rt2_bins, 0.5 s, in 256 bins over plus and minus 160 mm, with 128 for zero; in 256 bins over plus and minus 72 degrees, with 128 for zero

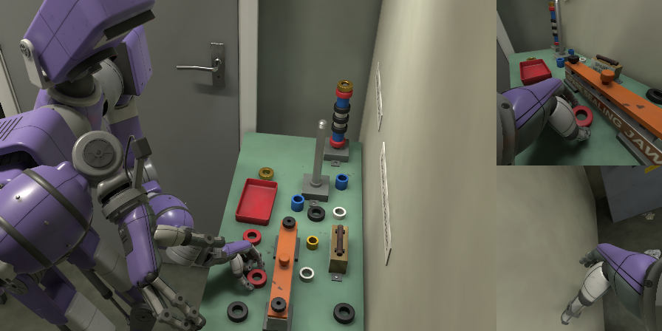R 397 -376 1258, 85 7 -52, -7 -97 -25, 96, tips 15 -12 123, 21 106 124, 4 106 125, -13 107 122. L 417 -2 795, 52 -18 -83, -33 -95 0, 28, tips 15 -17 125, 15 -78 126, 6 -43 74, -10 -40 66. Base. Camera 519 -823 1852, -11 75 -65, 99 15 0

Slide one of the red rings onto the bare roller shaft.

0 128 128 128 128 128 128 0 128 128 128 128 128 128 128 128 128 128 128 128 123 164 178 128 128 128 224 129 121 126 129 135 126 128 128 125 128 128 125 128 128 128
